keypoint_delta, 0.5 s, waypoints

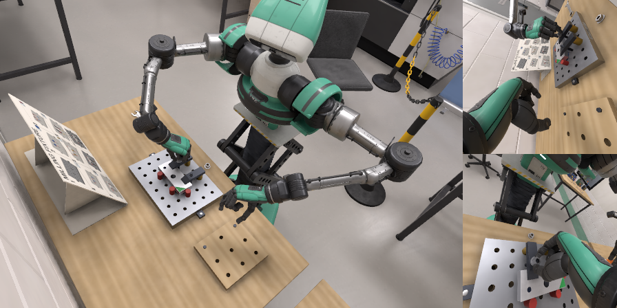R -67 878 724, 0 100 -1, 98 0 17, 3, tips 13 33 124, 18 59 126, 6 43 71, -10 40 64, -21 40 58. L 117 819 476, -42 82 -39, 86 22 -46, 32, tips 15 -14 124, 15 -79 125, 6 -44 74, -10 -40 66, -21 -39 60. Base. Camera 970, 11 75 65, 99 -14 0

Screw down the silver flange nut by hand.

R499501498510501519489501483t505519493i502479492m500500495r500500495l500500496 L499500500497500502505502498t500499500i500500500m500500500r500500500l500500500 B500500500
